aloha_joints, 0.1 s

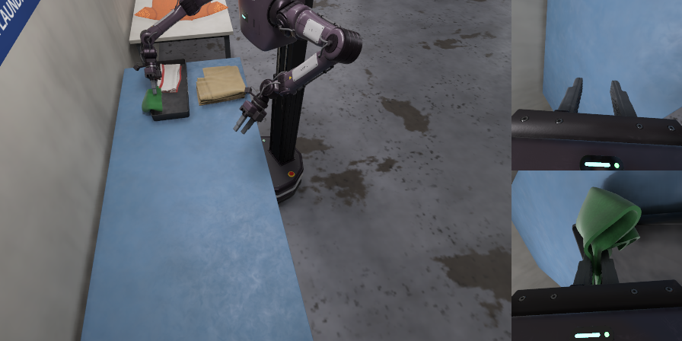R joints 47 45 -65 46 -54 30 -69, 569 -293 94, 26 67 -69, -38 -59 -71, 11. L joints -17 103 -49 141 30 -42 171, 362 312 227, 71 3 -71, -71 -4 -71, 40. Torso joints 882. Base. Camera 749 1109 1105, -30 -52 -80, -86 50 0
[-0.296, 1.803, -0.863, 2.455, 0.523, -0.732, 2.985, 0.36, 0.825, 0.786, -1.128, 0.811, -0.947, 0.517, -1.196, 0.10, 0.882, 0.000, 0.000, 0.000]

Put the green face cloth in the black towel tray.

[-0.296, 1.803, -0.863, 2.455, 0.523, -0.732, 2.986, 0.36, 0.825, 0.775, -1.141, 0.791, -0.937, 0.524, -1.216, 0.04, 0.882, 0.000, 0.000, 0.000]
